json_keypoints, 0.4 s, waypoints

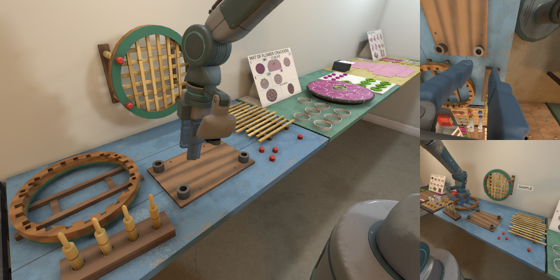R 449 259 198, 2 16 -99, -99 11 0, 35. Base. Camera 60 455 516, 71 -45 -54, -53 -85 0
{"arm": {"points": [446.6, 240.0, 316.1, 476.1, 256.3, 197.8, 421.7, 262.6, 197.8]}, "base": [0.0, 0.0, 0.000]}

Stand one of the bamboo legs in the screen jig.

{"arm": {"points": [417.6, 382.9, 317.8, 444.8, 382.4, 197.8, 390.0, 381.7, 197.9]}}
